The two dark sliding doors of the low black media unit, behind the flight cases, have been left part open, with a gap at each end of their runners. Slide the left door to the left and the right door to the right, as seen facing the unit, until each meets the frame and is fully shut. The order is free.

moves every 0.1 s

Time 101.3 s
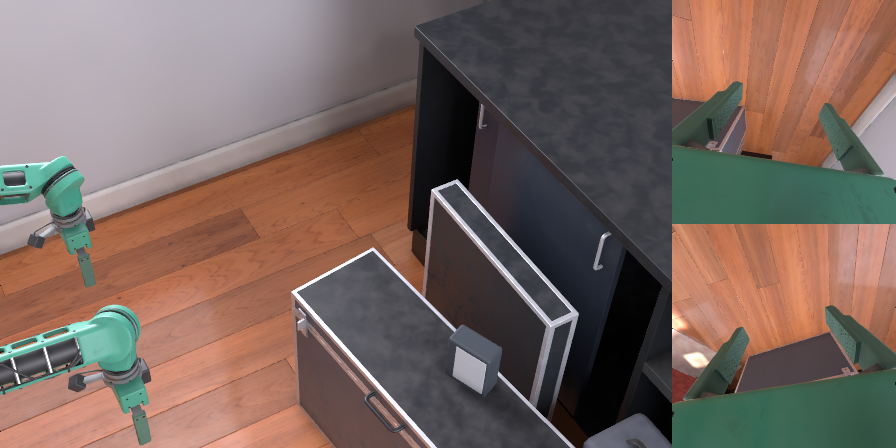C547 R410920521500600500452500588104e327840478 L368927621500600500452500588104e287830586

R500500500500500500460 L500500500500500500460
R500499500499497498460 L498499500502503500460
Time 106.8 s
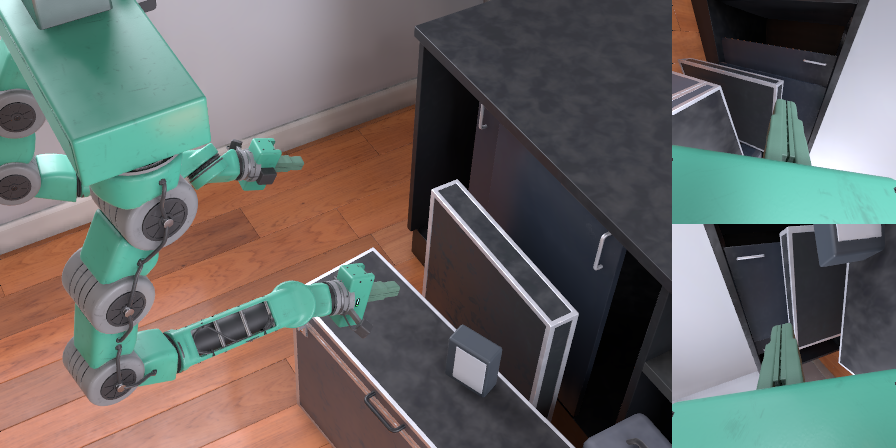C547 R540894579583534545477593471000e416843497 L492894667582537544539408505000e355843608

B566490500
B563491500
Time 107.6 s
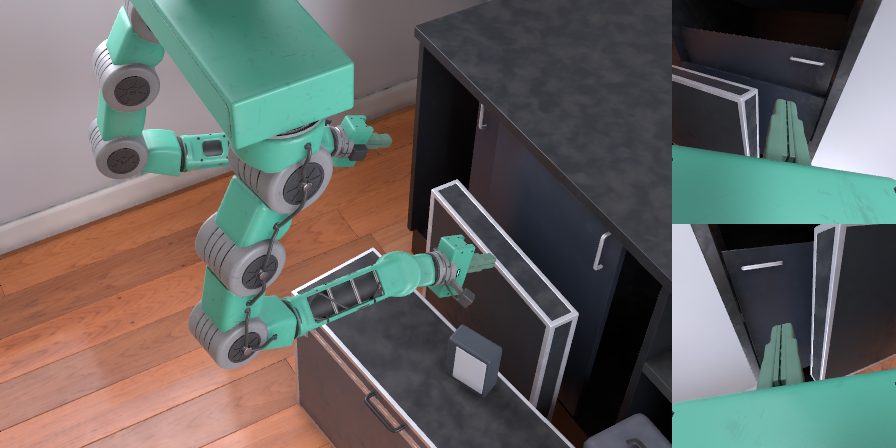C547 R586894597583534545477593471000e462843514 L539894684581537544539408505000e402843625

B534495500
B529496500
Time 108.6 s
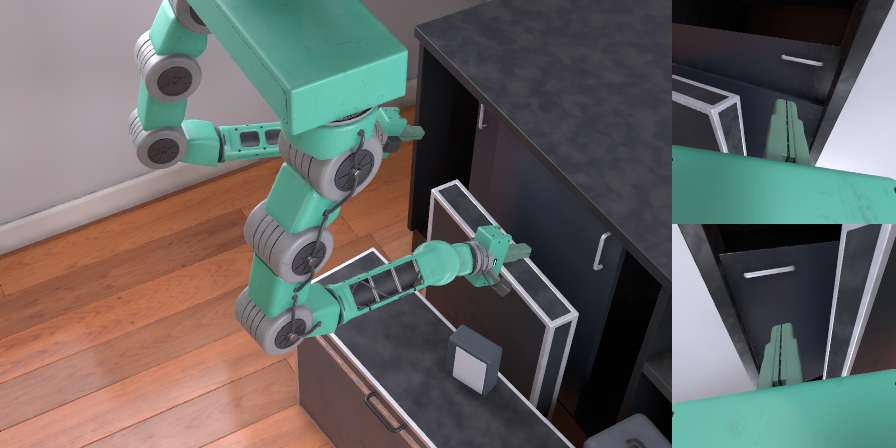C547 R602894602583534545477593471000e478843520 L555894690581537544539408505000e418843631

hold
R512503503 L507502504
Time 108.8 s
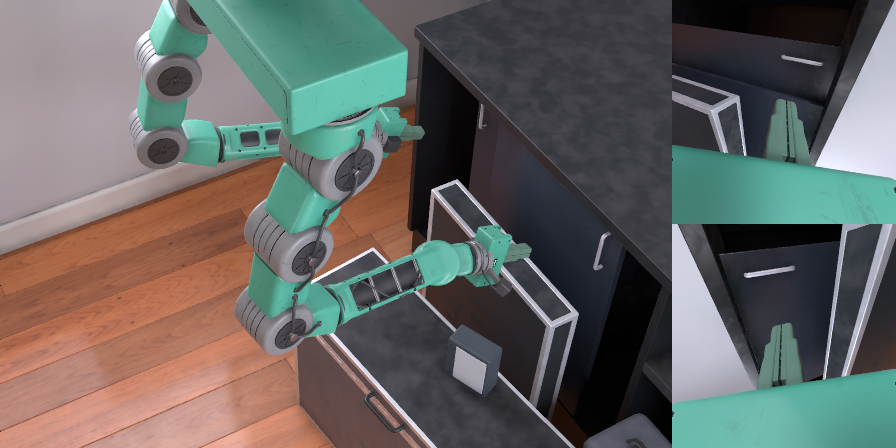C547 R603894603583534545477593471000e478843520 L555894690581537544539408505000e418843631

R525506507 L515506508
R540508511 L527508514
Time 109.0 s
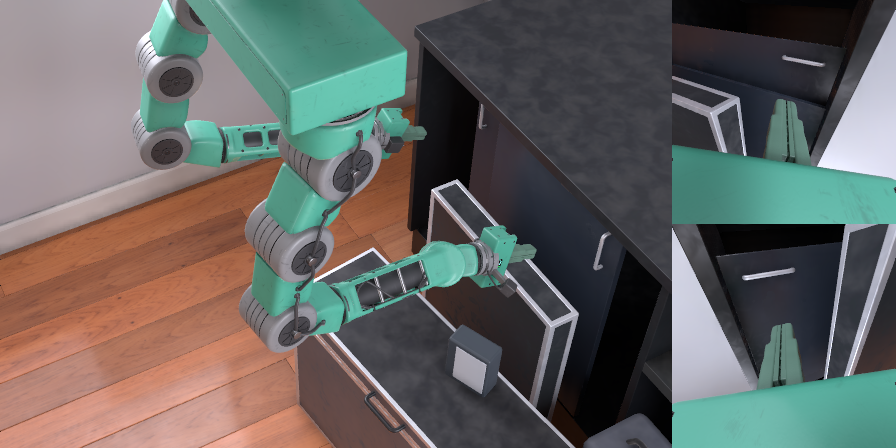C547 R607895604583534545477593471000e482844523 L557896692581538544539408505000e421845632

R548510514500500499500 L535510518
R550512514501500499500 L540513522
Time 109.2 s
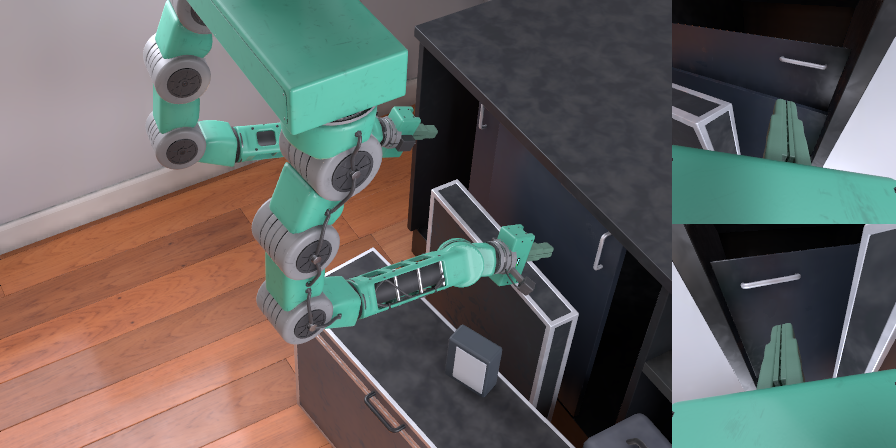C547 R617897606583534545477593472000e489847529 L564897695582537544539408505000e428847635

R548511514501500499500 L544516524
R541509515 L546516525
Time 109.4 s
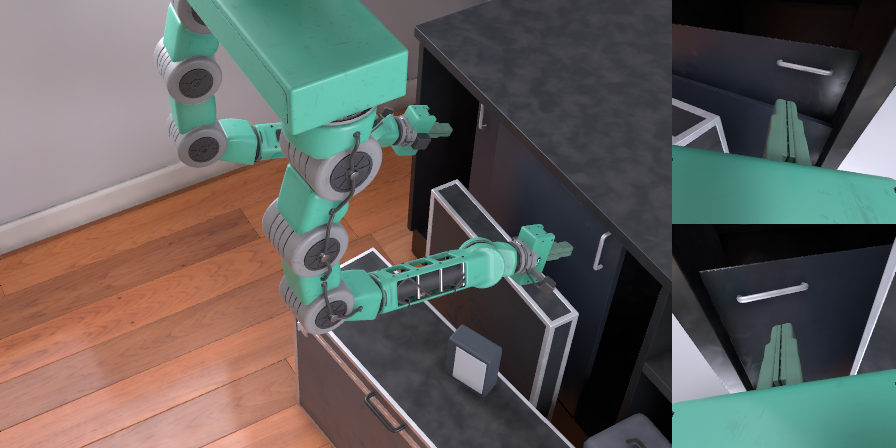C547 R627900609583532545478594473000e498848535 L574901701582537544539408505000e439849638

R535507515 L545516524
R525504513500499500500 L541514522
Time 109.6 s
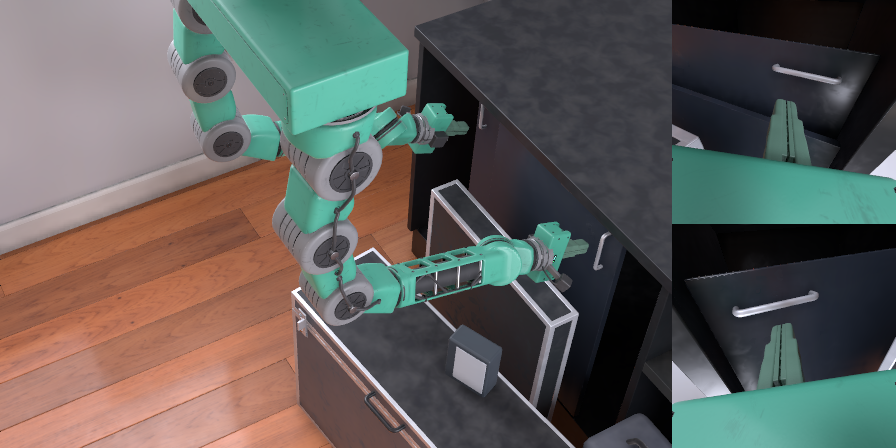C547 R635901613583532545479594473000e506848540 L584904706582537544539408505000e450849643

R518503508e520494511 L537511520
R512501499500500499500e515486507 L526506514e524494511
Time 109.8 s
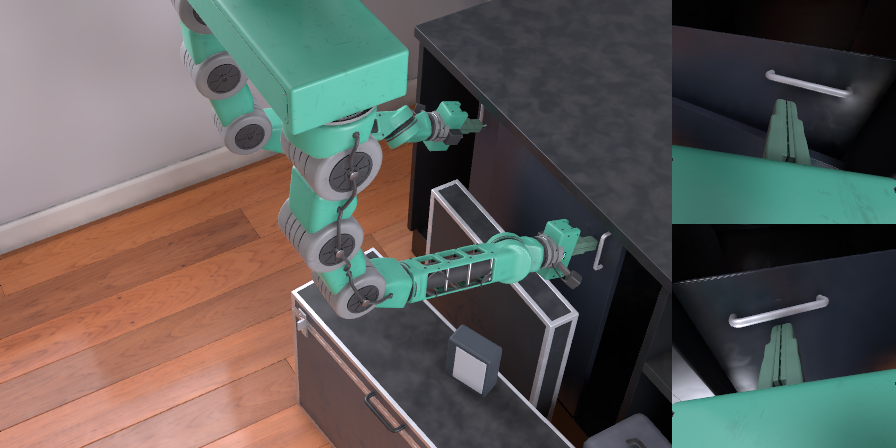C547 R639902615583532546479594473000e510847542 L592906711582537544539408505000e459848647

R509501490e512480505 L517503510e521496510
R508500482501500498500e511477503 L508502508500500500500
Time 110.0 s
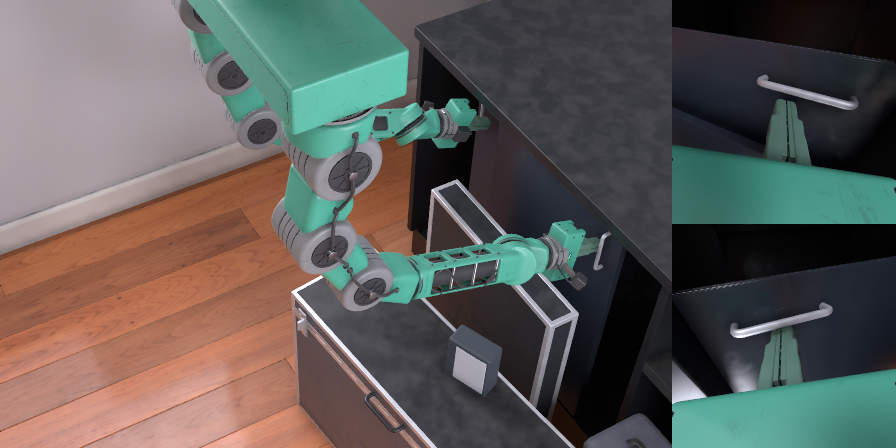C547 R642902613584531545480594473000e513843543 L596907713582537544539408505000e464847649

R513499476502500497500e512482502 L501501511500500499500
R516499471502500497500 L495500515501500498500e499501504
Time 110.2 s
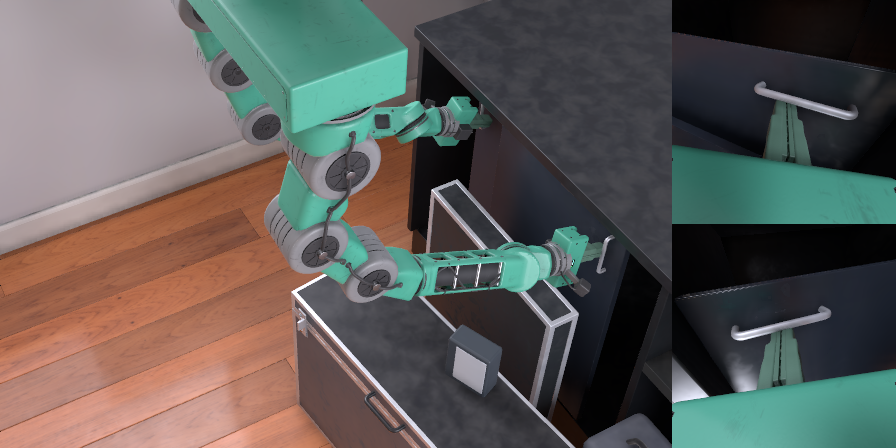C547 R643902609584528546482595474000e515839544 L596907716582536544538408505000e466846651

R516499471502500497500 L490501518501499497500e497502504
R514500474502500497500 L487501525501499497500
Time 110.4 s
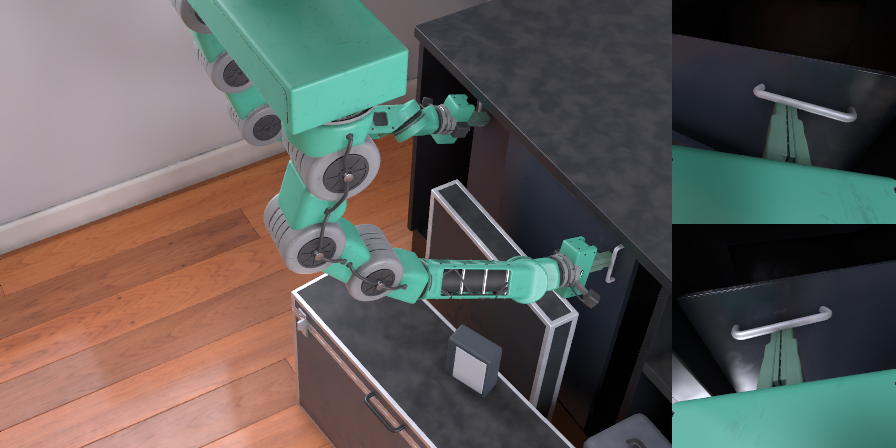C547 R647901603584526547484596475000e517837544 L595907718583534545536407504000e465846651

R513500477502501497500 L482500533502500497500
R512500477501501497500 L478499540502500496500
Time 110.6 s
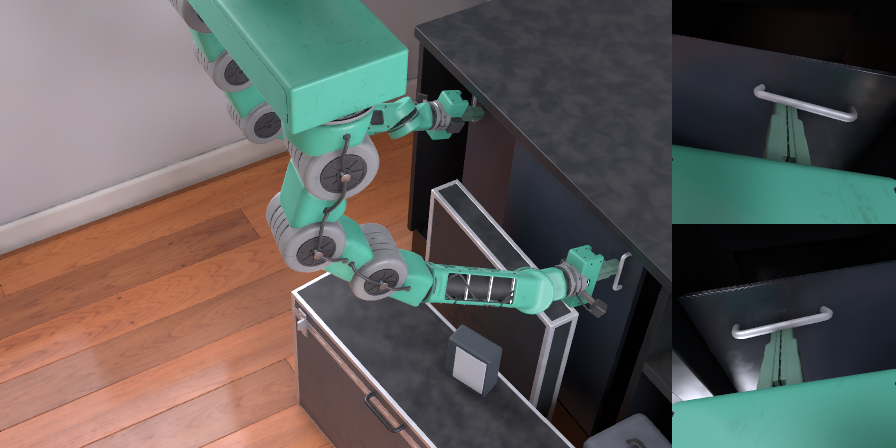C547 R649901598585523547487596477000e519837543 L592907724583531545534406503000e465846652

R512500478501501497500 L477499542502500496500
R512500479501500498500 L477499541502499496500
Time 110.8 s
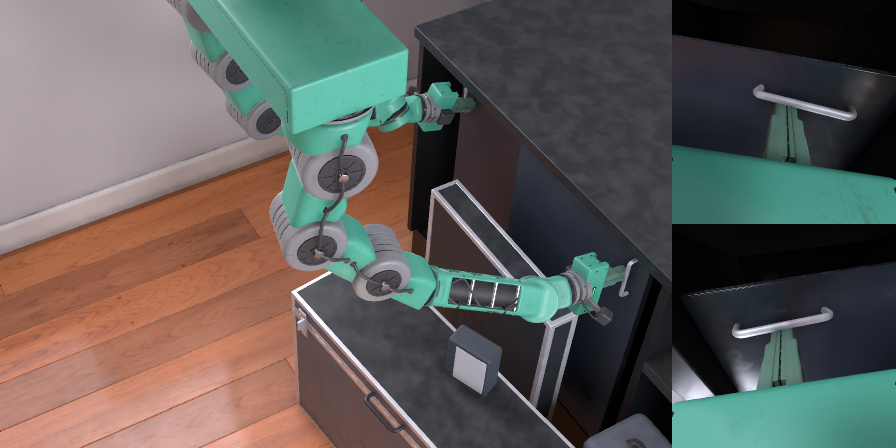C547 R652901594586521547489597477000e521837543 L587906733585528545531405501000e465846655

R510500481501500498500 L480500535502499496500
R509500483501501498500 L483500530502499497500
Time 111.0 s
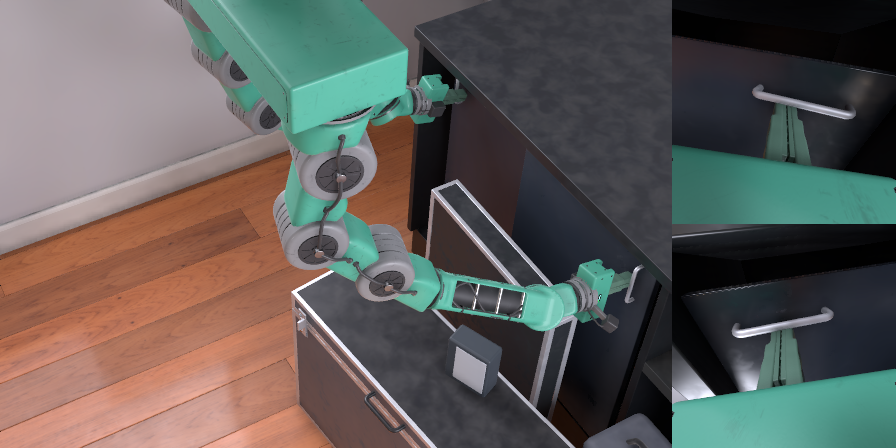C547 R654901590586519548490597478000e523836542 L583906740585525546528404500000e465845658

R508500486501501498500 L487500523502500498500
R506500489 L490500517501500498500
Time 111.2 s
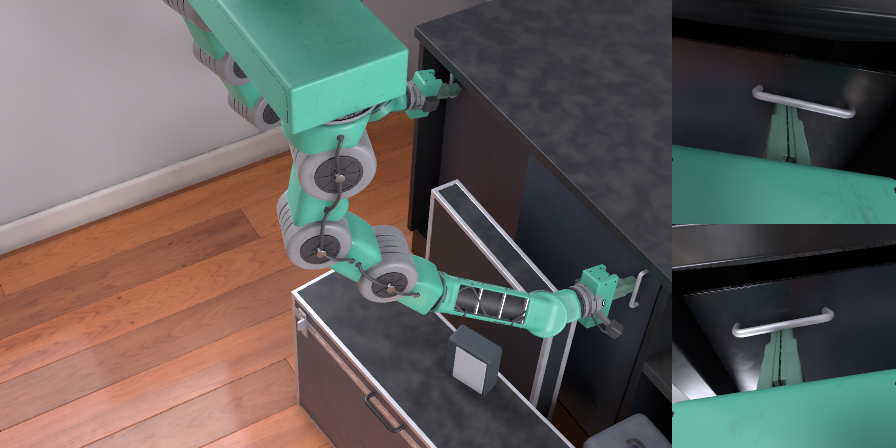C547 R655901588586517547492597479000e524837542 L580906745586523546526404498000e466844660

R505500491501500499500 L493500511
R504500493 L495501507
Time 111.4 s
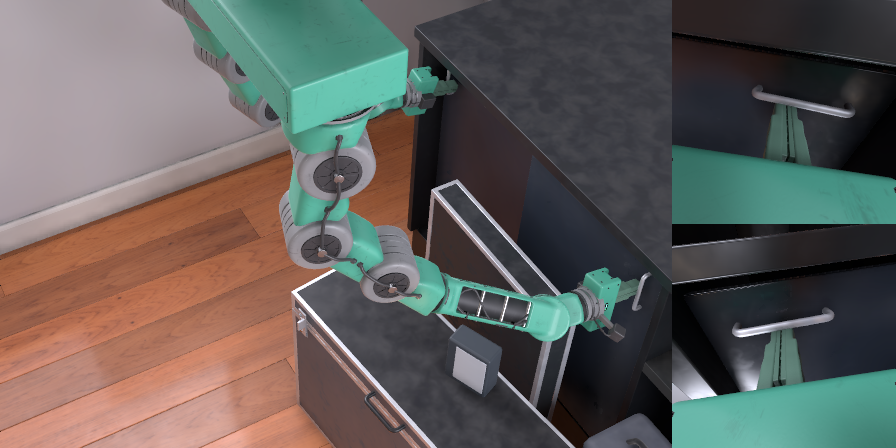C547 R656901586586517548493598480000e525837542 L579906747586521546525403498000e466844661

R503501494 L496501505500499500500
R503500495 L497501505
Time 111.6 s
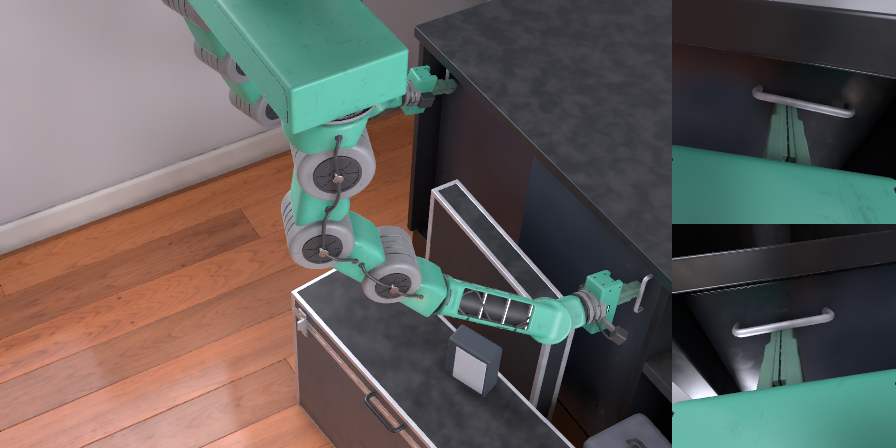C547 R657901585586516548493598480000e526837542 L579906748586521546525403498000e466844662

R503500495
L498500502500499500500
